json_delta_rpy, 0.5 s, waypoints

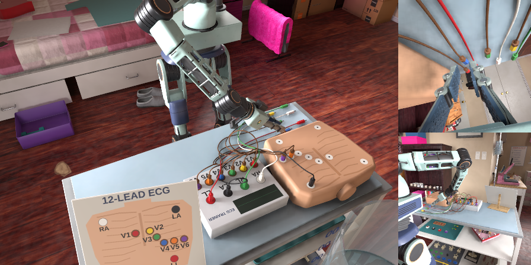R 496 104 57, 8 78 -62, -100 10 0, 21. Base. Camera 1157 -542 860, -65 31 -69, 43 90 0

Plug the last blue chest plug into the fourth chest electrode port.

{"arm": {"position": {"x": 3.7, "y": 34.2, "z": -27.1}, "rotation": {"roll": 0.5, "pitch": -0.6, "yaw": 0.0}}, "base": {"forward": -0.1, "left": 0.0, "turn_left": 0.0}}
